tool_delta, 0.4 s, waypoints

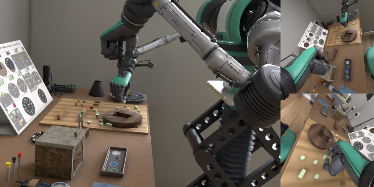R -44 378 1249, -1 100 -1, -33 -1 -94, 1, tips 18 34 106, 19 57 108, 7 43 65, -10 41 57, -22 40 52. L -37 144 777, 0 100 0, 59 0 -81, 0, tips 14 -41 123, 18 -52 126, 6 -44 68, -10 -42 60, -21 -40 54. Base. Camera 1206, 2 26 97, 100 -10 0

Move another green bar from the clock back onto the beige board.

R452453533500500500499t501509496i501490494m500501498r500502499l500501499 L500500500t501497499i501503500m500500499r500500500l500500500 B500500500
